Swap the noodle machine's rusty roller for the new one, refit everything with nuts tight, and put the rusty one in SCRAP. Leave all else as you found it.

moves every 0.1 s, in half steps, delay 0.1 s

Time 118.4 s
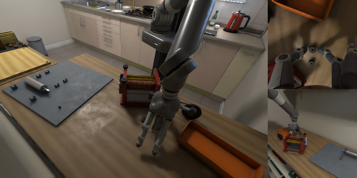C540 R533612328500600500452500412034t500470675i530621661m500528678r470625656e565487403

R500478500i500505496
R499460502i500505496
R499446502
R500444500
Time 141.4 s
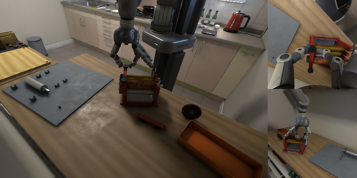C540 R495578392499600500600501502028t500473675i530626655m500525678r470626656e540446453

Ri500499501
R500500500500502500500
R500500500500514500500
R500500500500532500500
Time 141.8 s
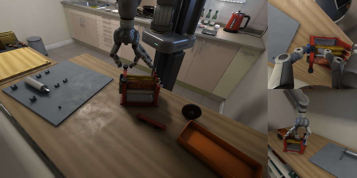C540 R495578392499600500600501500034t500470675i530625657m500528678r470625656e540446453

R500500500500554500500
R500498500500574500500
R500498500500588500500
R500500500498596499500
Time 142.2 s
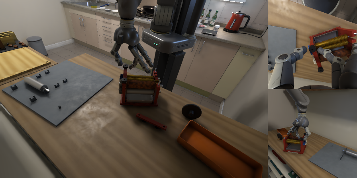C540 R495578391499600500589501454035t500470675i530625657m500528678r470625656e541446452

R500500500498598499500e518504490
R499500502500596500500
R500500500500596500500
R500500500500598500500
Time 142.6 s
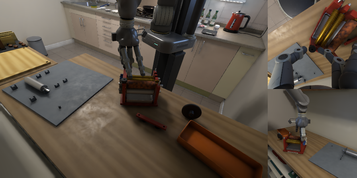C540 R495578391500600500533500406035t500470675i530625657m500528678r470625656e545446450

R499500502500598500500
R502500501500598500500e522504486
R502500501500598500500
R500500500500596500500
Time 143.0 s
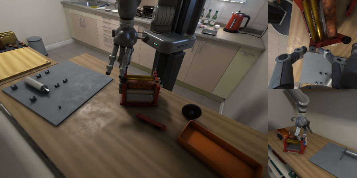C540 R495578392500600500458500409035t500470675i530625657m500528678r470625656e548447448

R500500500500598500500e525508483
R500500500500598500500
R500500500500596500500
R500500500500596500500e532512477
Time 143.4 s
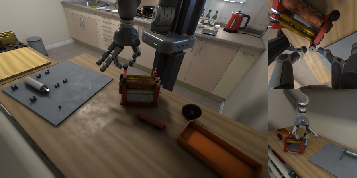C540 R495578392500600500407500464035t500470675i530625657m500528678r470625656e553449444

R500500500499598502500
R502500501499598502500
R500500500500598500500e542524466
R498500499500596500500
